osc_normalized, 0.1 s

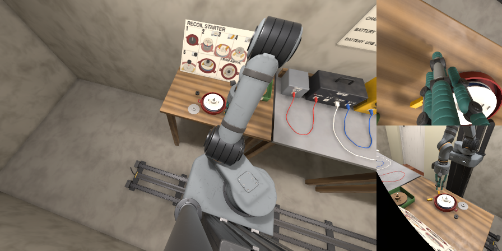R 464 77 848, 0 0 -100, -94 34 0, 27. Base. Camera -1 187 1560, 41 12 -90, 29 -96 0

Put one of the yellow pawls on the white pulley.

[0.000, 0.000, 0.000, 0.000, 0.000, 0.000, 0.58, 0.000, 0.000, 0.000]
